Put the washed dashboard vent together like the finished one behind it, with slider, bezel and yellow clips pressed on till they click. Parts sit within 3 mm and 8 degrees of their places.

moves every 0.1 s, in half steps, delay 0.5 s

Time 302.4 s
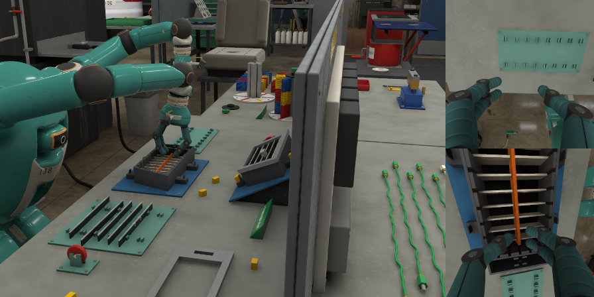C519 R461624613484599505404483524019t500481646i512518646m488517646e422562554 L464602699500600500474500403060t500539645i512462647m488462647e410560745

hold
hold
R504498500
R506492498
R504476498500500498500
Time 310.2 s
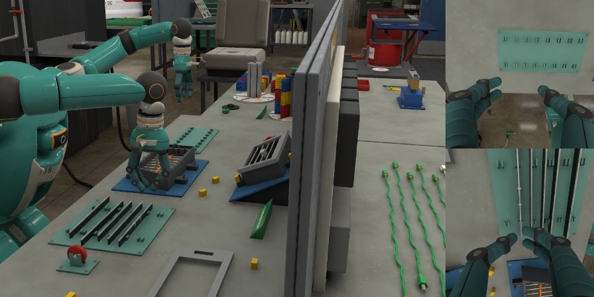C519 R455616525494600503403493524007t500487645i512512647m488512646e387558500 L464602699500600500474500403060t500539645i512462647m488462647e410560746

R498518498
hold
hold
hold
R504506498502500506500
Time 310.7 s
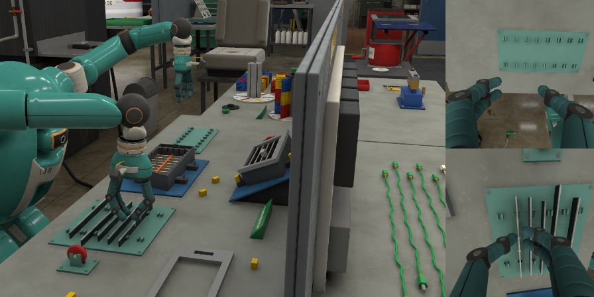C519 R449625506493600502403492524007t500487645i512512647m488512646e379562494 L464602699500600500474500403060t500539645i512462647m488462647e410560746

R506512496504500512500
R504516498502500510500
R502516500
R500514500
R500510500
R500506500
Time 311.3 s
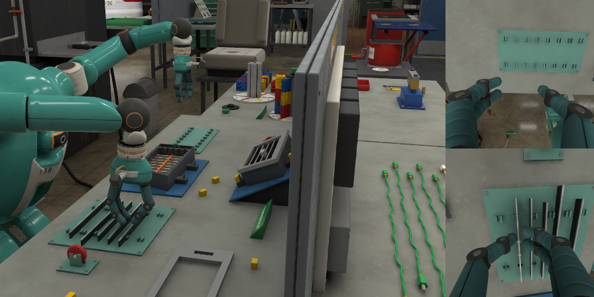C519 R449626506490599503404489525007t500487645i512512647m488512646e382563495 L464602699500600500474500403060t500539645i512462647m488462647e410560746

hold
hold
hold
Rt500505500i500495500m500496500
hold
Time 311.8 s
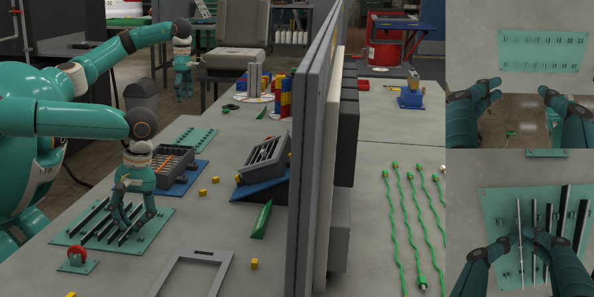C519 R449630506487599503404486524007t500487645i512512647m488512646e383565495 L464602699500600500474500403060t500539645i512462647m488462647e410560746

Rt500505500i500495500m500495500
Rt500504500i500499500m500495500
R500494500t500509496i500492497m500494497
R500480500t500518490i500485493m500487493
R502456512t500525484i500479489m500481489
R503430532t500523485e504468512
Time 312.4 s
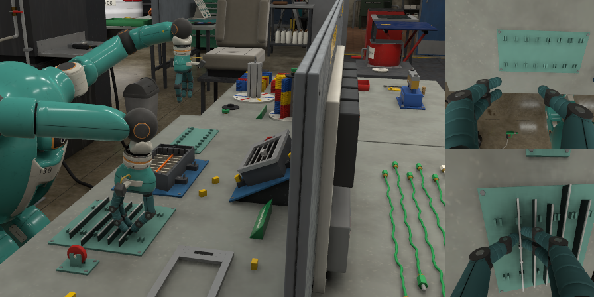C519 R449630506487599503404486524001t500491646i512509647m488509647e383565495 L464602699500600500474500403060t500539645i512462647m488462647e410560746

R506430562t500524485i500479489m500481490
R508450590500500498500t500523486
R509474606
R509492610
R511498612
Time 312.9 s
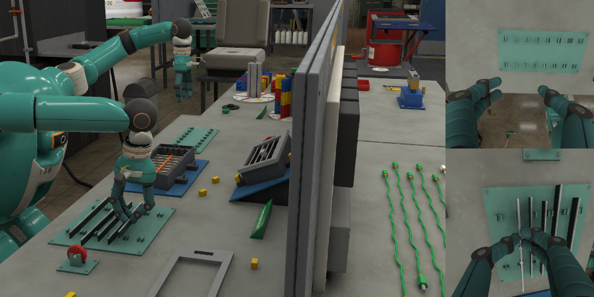C519 R449621509487599504404486524000t500494645i512507647m488508646e383561496 L464602699500600500474500403060t500539645i512462647m488462647e410560746

R511500614500500498500e541486537
R509500614e543484543
R509500614e545488547
R509502612e549492553
R511500612502500498500
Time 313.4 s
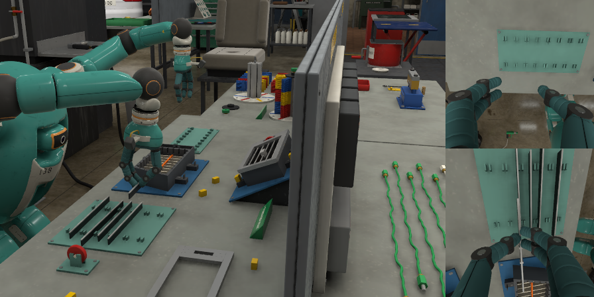C519 R452613537488599503404487524000t500494645i512507647m488508646e391557503 L464602699500600500474500403060t500539645i512462647m488462647e410560745

R511506612
R509508610500500498500
R508514586
R505518550500500498500
R502516520
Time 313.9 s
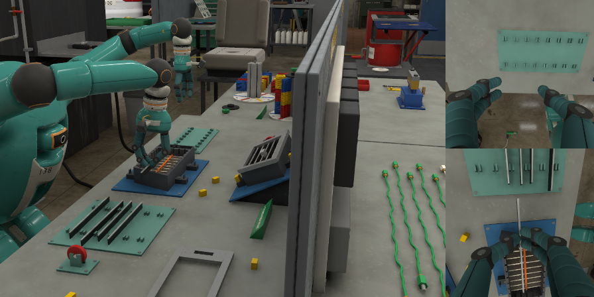C519 R454614572489599504404489524000t500494645i512507647m488508646e404554518 L464602699500600500474500403060t500539645i512462647m488462647e410560745

R500508504502500498500
hold
hold
hold
R502500500
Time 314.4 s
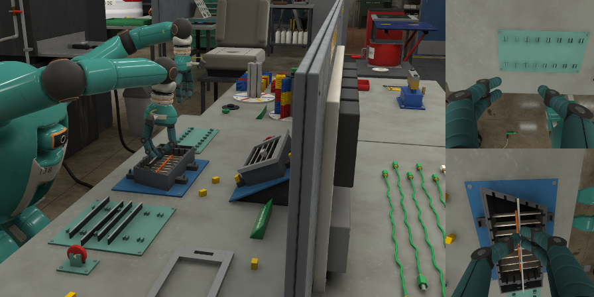C519 R456617588490599503404490524000t500494645i512507647m488508646e412555530 L464602699500600500474500403060t500539645i512462647m488462647e410560746

R504500502502500500500
hold
R500502500
R500506500
R500508498
R500506496
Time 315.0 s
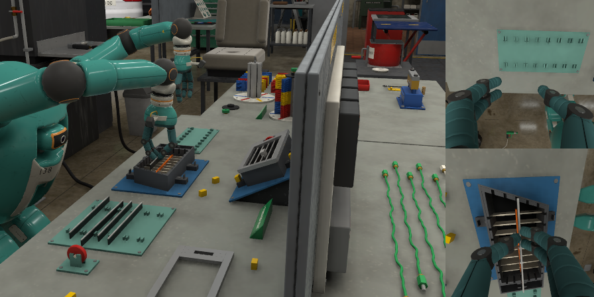C519 R456617588491599505403490524000t500494645i512507647m488508646e412555529 L464602699500600500474500403060t500539645i512462647m488462647e410560746

R500504494
R500506498498500500500
R500506502494500500500
R500504504
hold
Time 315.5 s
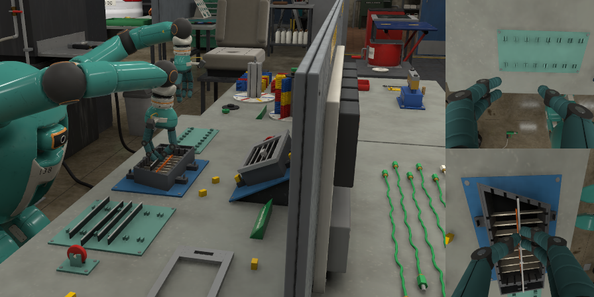C519 R456619588491599505403490524000t500494645i512507647m488507646e412556529 L464602699500600500474500403060t500539645i512462647m488462647e410560746

hold
R500510500t500517490i500483492m500485493
R500518500t500506497i500494498m500495498
R500514500t500499500i500501500m500501500
Rt500498500i500502500m500502500
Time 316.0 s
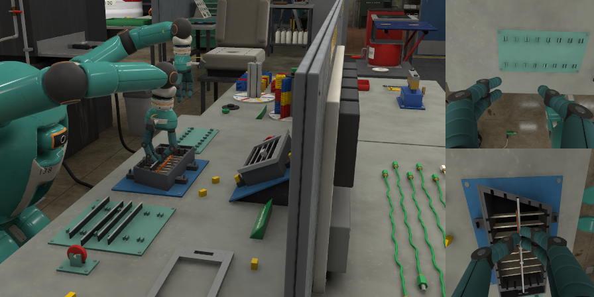C519 R456620588491600502404491525000t500494645i512507647m488508646e413556530 L464602699500600500474500403060t500539645i512462647m488462647e410560746

Rt500497500i500503500m500503500
R500494500t500497500i500504500m500504500
R500482500t500493500i500506500m500506500
R500472500
R500478500
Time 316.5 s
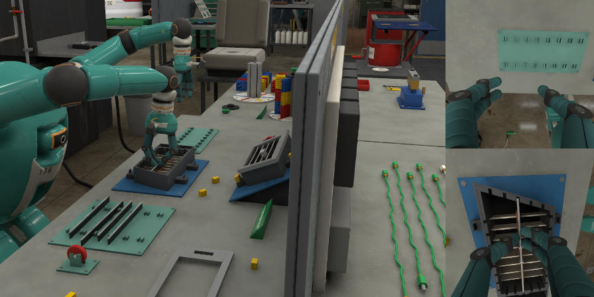C519 R456622588491600502404491525001t500491645i512509647m488509646e413557530 L464602699500600500474500403060t500539645i512462647m488462647e410560746

hold
hold
hold
hold
R498498488t500502500i500497499m500498500
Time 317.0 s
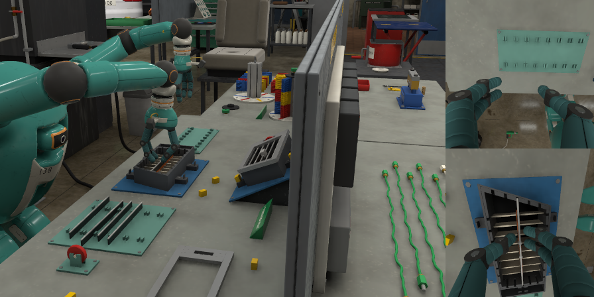C519 R456618588491600502403491524014t500484645i512515647m488515646e413555530 L464602699500600500474500403060t500539645i512462647m488462647e410560746

R495494470e484490480
R488494436t500510497i500491497m500492498
R482494408500500498500t500501500i500499500m500499500
R479498387t500509496i500493497m500493497
R479500381500500498500t500498502i500502501m500501501
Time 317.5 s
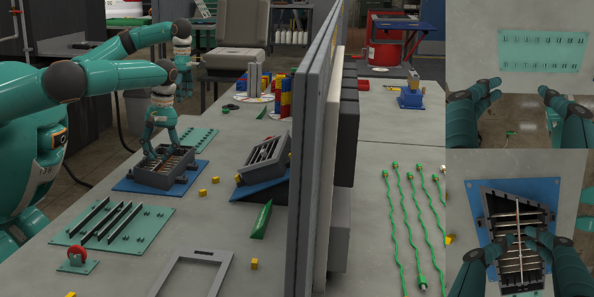C519 R456618587491600502403491524014t500484645i512515647m488516646e412555529 L464602699500600500474500403060t500539645i512462647m488462647e410560746

R479500379t500505498i500496499m500496499
R477498381t500511495i500492497m500491497e429502438
R477500381500502498500t500497501i500502501m500502501
R479500381
R479502379498500500500t500492504i500506503
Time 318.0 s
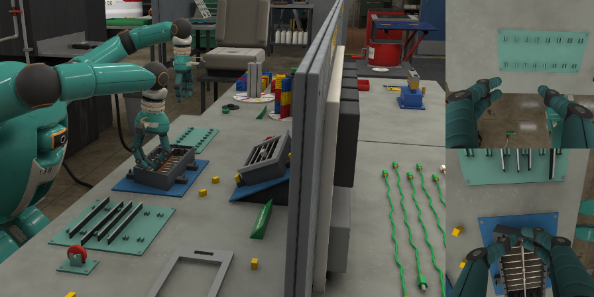C519 R452617562493600502403492525000t500492643i512508644m488509645e400555512 L464602699500600500474500403060t500539645i512462647m488462647e410560746

R479506381498500498500t500496502
R481522391
R484536408e461514479
R489538444e480508490
R496530480498500498500
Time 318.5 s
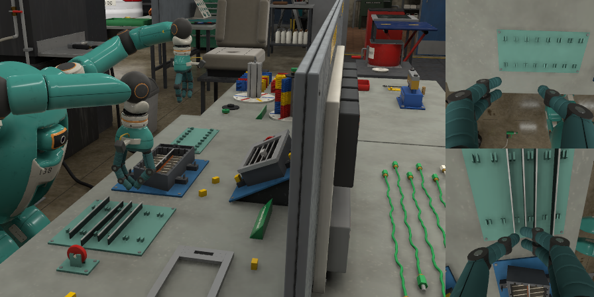C519 R446617528494600502403494525004t500489645i512510646m488511646e381557497 L464602699500600500474500403060t500539645i512462647m488462647e410560746

R500518498
hold
hold
hold
R502504500
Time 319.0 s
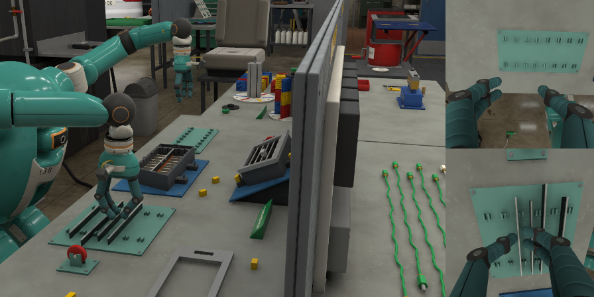C519 R442625508496600502403495526007t500487645i512511647m488512646e372561491 L464602699500600500474500403060t500539645i512462647m488462647e410560746

R504510498498498502500
R502516498
R500518500
R500514500
R500510500
hold
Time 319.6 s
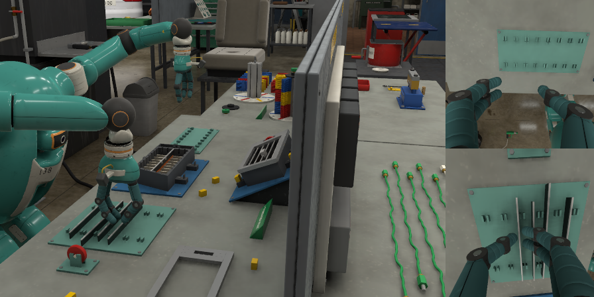C519 R443627508495600500403495525007t500487645i512511647m488512646e373561492 L464602699500600500474500403060t500539645i512462647m488462647e410560746

hold
hold
Rt500505500i500495500m500496500
hold
Rt500505500i500494500m500496500
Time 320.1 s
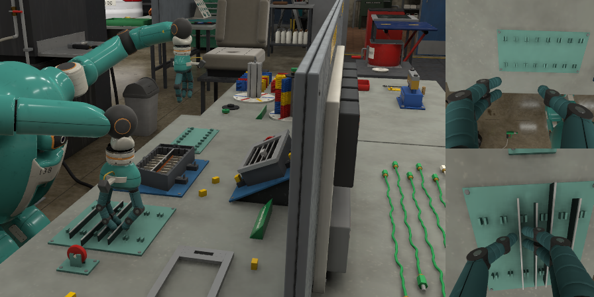C519 R443630508495600500403495525007t500487645i512511647m488512646e374562491 L464602699500600500474500403060t500539645i512462647m488462647e410560746

Rt500501500i500498500m500496500
Rt500505498i500495498m500497499
Rt500515492i500488494m500490495
Rt500524486i500481490m500483491
Rt500525484i500480489m500482490
R500494500
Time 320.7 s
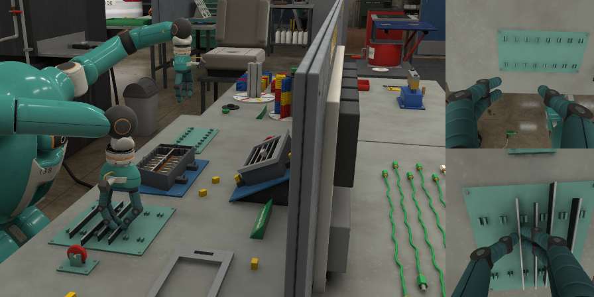C519 R443630508495600500403495525000t500491646i512508648m488509647e373562491 L464602699500600500474500403060t500539645i512462647m488462647e410560746

R500480500t500524486m500482491
R502456512
R505430532t500523486
R509428560
R512450588502500502500e533476523
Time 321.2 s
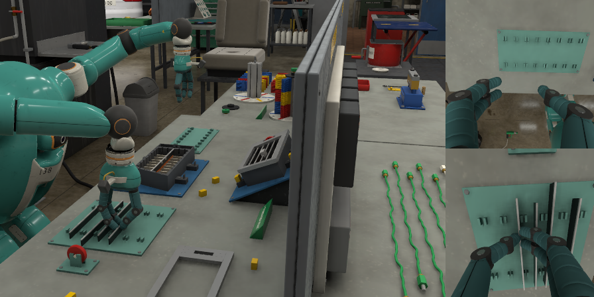C519 R443629508495600500403495525000t500493644i512507646m488507646e373562491 L464602699500600500474500403060t500539645i512462647m488462647e410560746

R513476606e545478529
R513492612e553484533
R513498614502500502500e557488537
R513500614e561490544
R513500614502500502500e561492548
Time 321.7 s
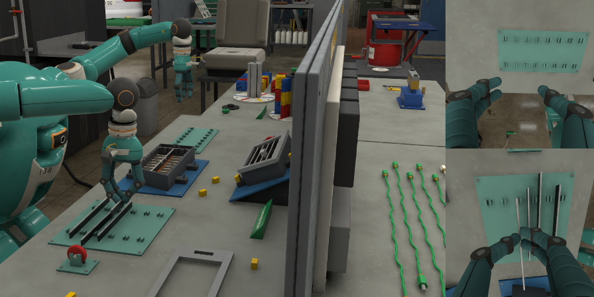C519 R444615521495600501403495525000t500493644i512507646m488507646e377557495 L464602699500600500474500403060t500539645i512462647m488462647e410560746

R513500614e559488553
R515500612
R513502612502500502500
R513504612
R515506610
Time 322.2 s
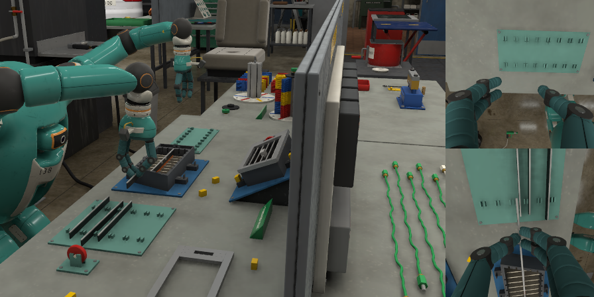C519 R448613552493600502403493525000t500493644i512507646m488507646e393554506 L464602699500600500474500403060t500539645i512462647m488462647e410560745

R510512586
R505518550502500502500
R502516520
hold
hold
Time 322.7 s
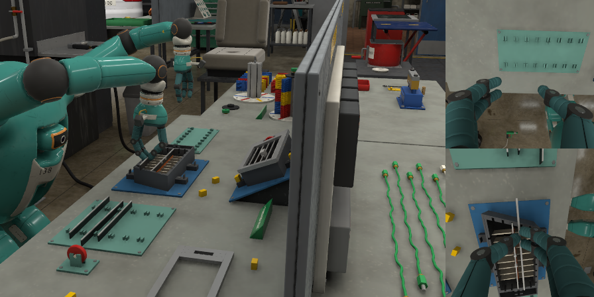C519 R451614584491600503403491525000t500493644i512507646m488507646e409552525 L464602699500600500474500403060t500539645i512462647m488462647e410560745

hold
R502500500
hold
R500500500
hold
R500502502502504498500
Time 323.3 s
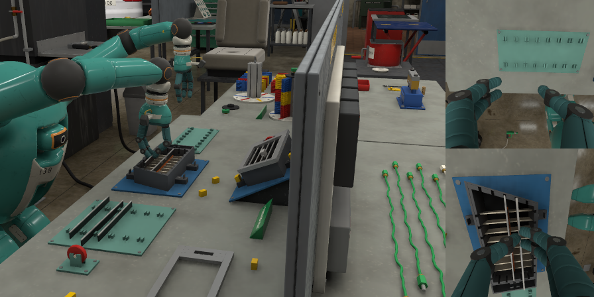C519 R452617591490599504404490524000t500493644i512507646m488507646e412554529 L464602699500600500474500403060t500539645i512462647m488462647e410560746

R502506502504504498500
R500508500
R500508498
R498506496
R498504496498500500500
R500506500496500502500
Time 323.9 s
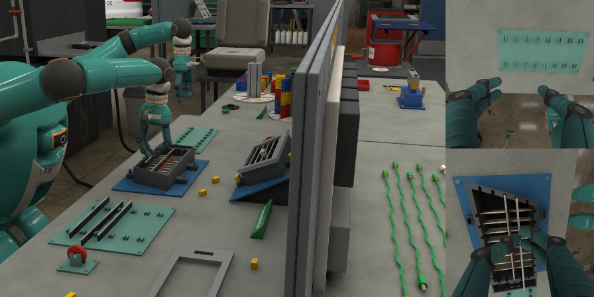C519 R452617591491599505404490526000t500493644i512507646m488507646e412554529 L464602699500600500474500403060t500539645i512462647m488462647e410560746

R502506504494500502500
hold
hold
hold
Rt500512494i500490495m500490495
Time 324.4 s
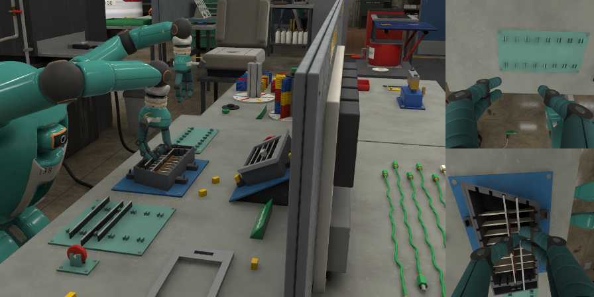C519 R452619590491600505404490526000t500493644i512507646m488507646e412555529 L464602699500600500474500403060t500539645i512462647m488462647e410560746

R500502500t500501500i500499500m500499500
Rt500499500i500501500m500501500
Rt500498500i500503500m500503500
R500498500t500497499i500503499m500504499
R500494500t500494500i500507500m500506500
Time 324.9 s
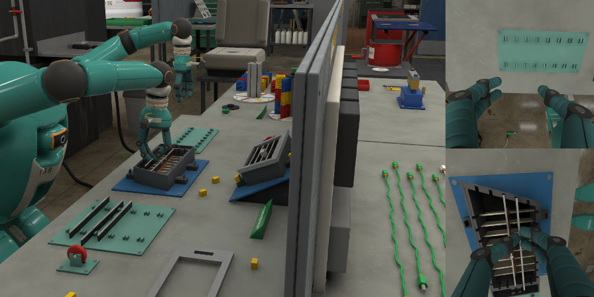C519 R452620591490600502404490526000t500493645i512507646m488507646e413555530 L464602699500600500474500403060t500539645i512462647m488462647e410560746

R500480500t500494500
R500472500e492480502
R500480500t500497500
hold
hold
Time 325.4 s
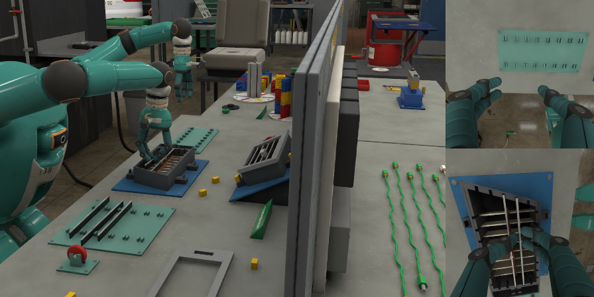C519 R452619591490600502404490526006t500488645i512511646m488512646e413555530 L464602699500600500474500403060t500539645i512462647m488462647e410560746

hold
R496498488500500498500i500499499
R491498470t500506498i500494498m500495499
R482500438500500496500t500502500i500496500m500497500
R472502407498500494500t500501500i500499500m500499500
R467500387498500494500t500509497i500493498m500493498
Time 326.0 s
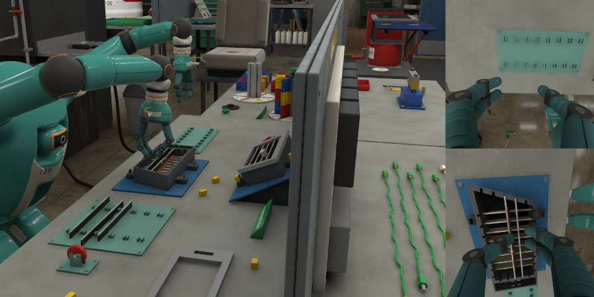C519 R452616591490600502404490526015t500483645i512516647m488515646e412552531 L464602699500600500474500403060t500539645i512462647m488462647e410560746

R463500379500500496500t500501501i500500501m500499501
R463500375500500496500t500505499i500495499m500496499e412506420
R463500375498500496500t500511495i500490496m500490496e408506430
R463498377498500496500t500498502i500502501m500502501e405510438
R463500377498500496500t500495503i500505502e405514446
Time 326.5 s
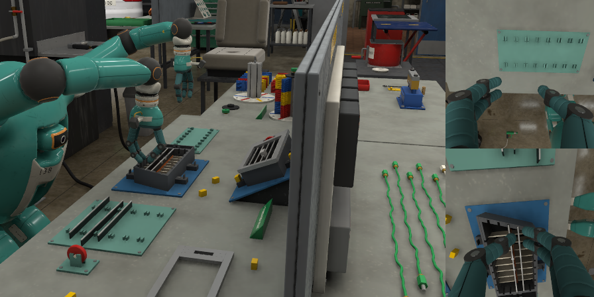C519 R447615571495600502404495526007t500487644i512511646m488512646e400552514 L464602699500600500474500403060t500539645i512462647m488462647e410560746

R463504375498500496500
R465510379498500494500
R471526393498500494500m500501500
R476542415496500496500t500499500
R485544450496500496500
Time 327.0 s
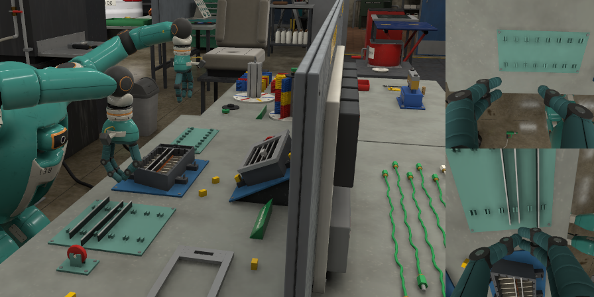C519 R437615537500600501404500527001t500491645i512508646m488509646e375555494 L464602699500600500475500403060t500539645i512462647m488462647e410560746

R494534482498500496500
R498518498
hold
hold
R500504500
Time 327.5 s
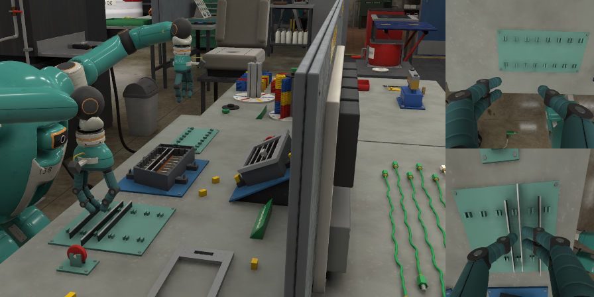C519 R430623511505600499404505527006t500488646i512511647m488511647e356560487 L464602699500600500474500403060t500539645i512462647m488462647e410560746

R498510500498500502500
R498516500
R500516500
R500514500
R500510500
R500506502
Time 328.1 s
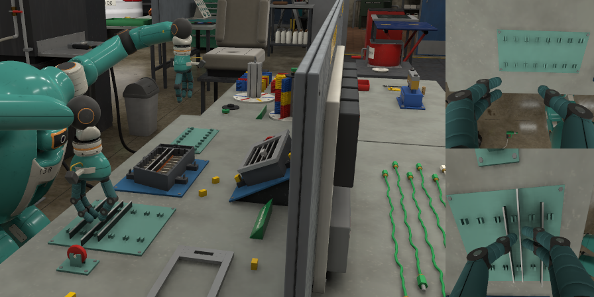C519 R429626510506600499404506527007t500487646i512511647m488511647e356561487 L464602699500600500474500403060t500539645i512462647m488462647e410560746

hold
R500500500
hold
Rt500505500i500496500m500496500
Ri500495500m500495500
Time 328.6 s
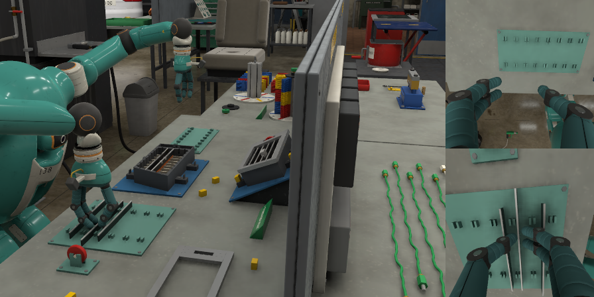C519 R429630510505600498404505527007t500487646i512511647m488511647e357562487 L464602699500600500474500403060t500539645i512462647m488462647e410560746

Rt500505500i500495500m500495500
Rt500501500i500497500m500497500
Rt500510495i500493497m500493497
Rt500520489i500486492m500486493
R500498500t500526484i500480489m500481489
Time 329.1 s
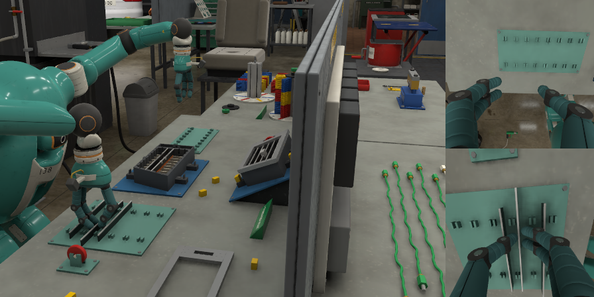C519 R429630510505600498404505526001t500490646i512509647m488509647e357562487 L464602699500600500474500403060t500539645i512462647m488462647e410560746

R500486500i500481490
R502470504i500481490m500481490
R510444518
R521426539500500502500t500524486e532476513
R534438569502500504500e559472521
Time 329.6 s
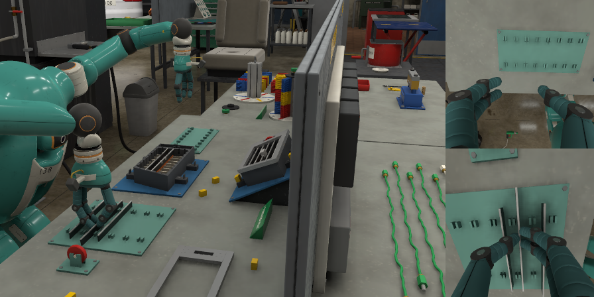C519 R429630510505600498404505527000t500493645i512507646m488507646e356562487 L464602699500600500474500403060t500539645i512462647m488462647e410560746

R546462591502498506500e581478528
R550484601502498506500e593482536
R549496605502500506500e595484544
R551500605502500504500e593488550
R551500605502500504500e589492556
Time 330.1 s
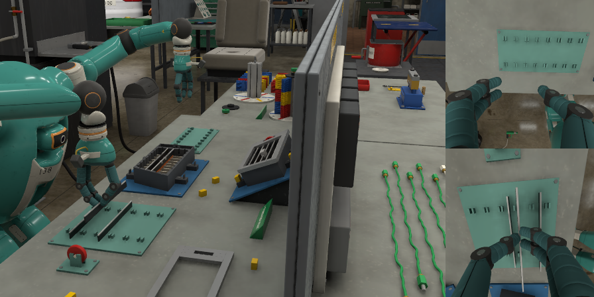C519 R433615519504600499404504526000t500493645i512507646m488507646e363557490 L464602699500600500474500403060t500539645i512462647m488462647e410560745

R551500603502500504500e586494564
R551500603504500504500e580494570
R551500605504498504500
R551502603502498504500
R550506601502500504500
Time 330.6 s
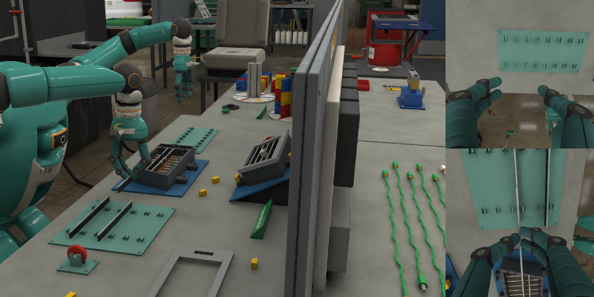C519 R447613548498600500403498526000t500493645i512507646m488507646e389553503 L464602699500600500474500403060t500539645i512462647m488462647e410560745

R544510593502500504500
R529514561502500502500
R515516526502500502500
R506512508
R502508504
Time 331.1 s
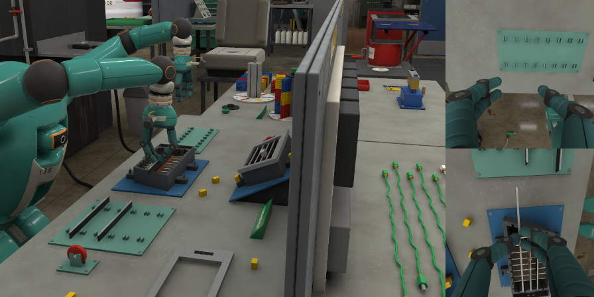C519 R460614577493600502403493525000t500493645i512507646m488507646e410554525 L464602699500600500474500403060t500539645i512462647m488462647e410560745

hold
hold
hold
R500500500502500498500
R500502502504500498500
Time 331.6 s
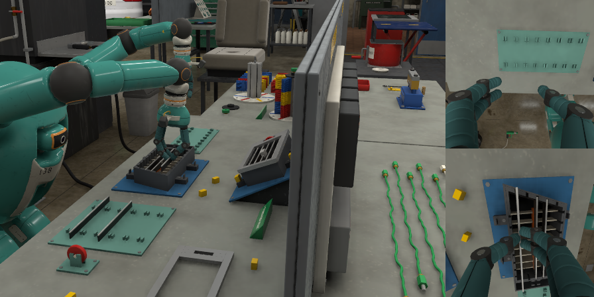C519 R465617586491600503404490525000t500493645i512507646m488507646e415557534 L464602699500600500474500403060t500539645i512462647m488462647e410560745

R500506502
R500508500
R500506498
R498504496
R498504498498500500500
R500504502494500502500
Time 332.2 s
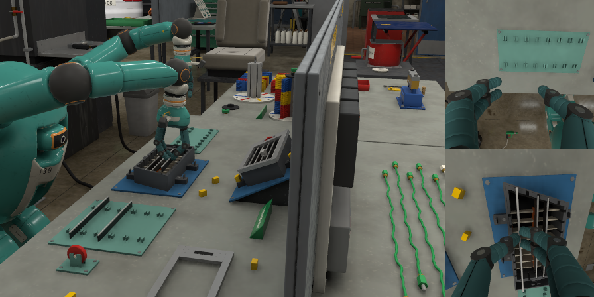C519 R465618586492600505404491525000t500493645i512507646m488507646e415557533 L464602699500600500474500403060t500539645i512462647m488462647e410560746

hold
hold
hold
Rt500518490i500485493m500485493
R500500500t500506497i500495498m500495498
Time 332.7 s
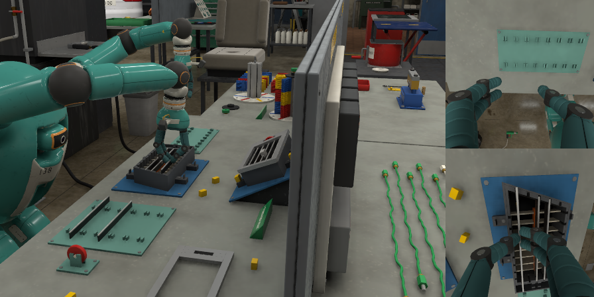C519 R464619586492600504404491525000t500493645i512507646m488507646e415557533 L464602699500600500474500403060t500539645i512462647m488462647e410560746

R500502500t500499500i500501500m500501500
Rt500498500i500502500m500502500
Rt500497500i500503500m500503500
Rt500497500i500504500m500504500
Rt500493500i500507500m500506500
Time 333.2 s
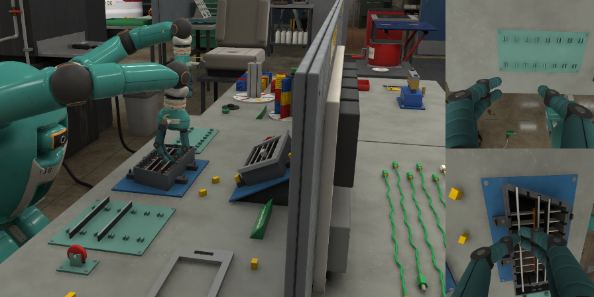C519 R464619586491600502404491525000t500492645i512507646m488507646e415557534 L464602699500600500474500403060t500539645i512462647m488462647e410560745

Rt500492500
R502500500t500491501i500504500
Rt500491502m500502500
Rt500493502
hold
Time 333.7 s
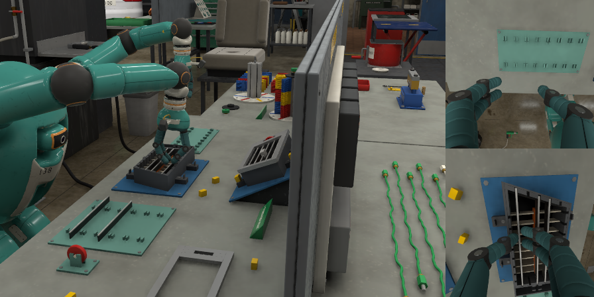C519 R464620586491600503404491525006t500489645i512512647m488512646e415557534 L464602699500600500474500403060t500539645i512462647m488462647e410560746

hold
R500502500
R500498498
R498492492
R492486482t500503500
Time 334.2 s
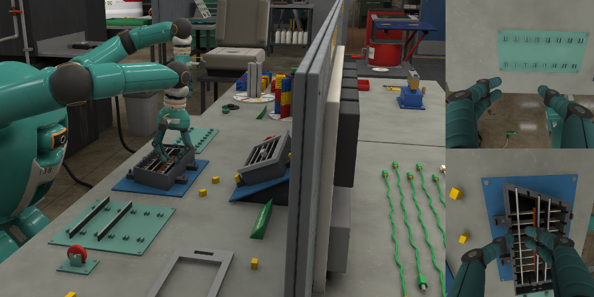C519 R465619586491600503404491525017t500482645i512516647m488516647e415557534 L464602699500600500474500403060t500539645i512462647m488462647e410560746

R477490449500500498500t500504500
R466494413e452484427
R459498391500500498500t500502500
R455500387
R455502387
